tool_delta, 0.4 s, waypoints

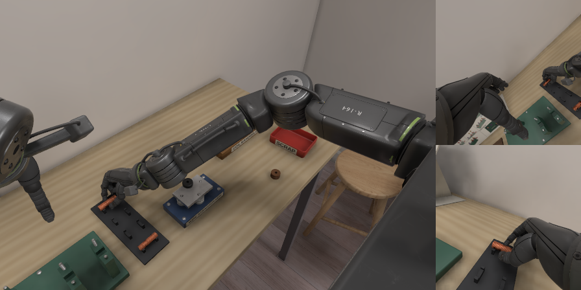R -253 595 421, -44 85 -28, -75 -17 64, 6, tips 13 25 104, 14 50 105, 6 36 62, -8 33 56, -18 33 50. L -242 322 242, 0 100 0, 70 0 -72, 81, tips 13 10 103, 18 -89 104, 3 -90 105, -11 -90 102, -24 -88 86. Camera 620, 1 69 72, 100 -2 0

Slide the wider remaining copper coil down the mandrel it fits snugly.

R500500501500500500494t500505499i500495499m500500498r500501498l500500499 L500500500
